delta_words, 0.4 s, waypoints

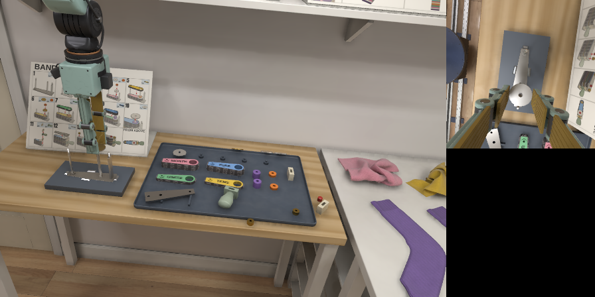R -330 500 824, 0 100 0, 6 0 100, 45. Base. Camera 644, 4 52 86, 100 -8 0

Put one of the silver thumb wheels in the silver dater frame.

R left 1 down 5 near 1 tipaway 0 close 10 B500499500
